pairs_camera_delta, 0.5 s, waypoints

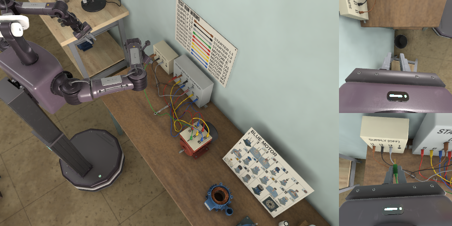R -128 -343 1694, 40 10 91, 71 60 -37, 11. L -503 -476 1678, 38 33 86, -77 64 9, 23. Base. Camera 1520, 0 -49 -87

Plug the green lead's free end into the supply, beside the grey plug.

R: position x=+47 y=+33 z=+112 rotation rx=+4.0 ry=+5.5 rz=+6.6 grip=-11 | L: position x=+0 y=+0 z=+0 | base forward=+0 left=+0 turn_left=+0.0
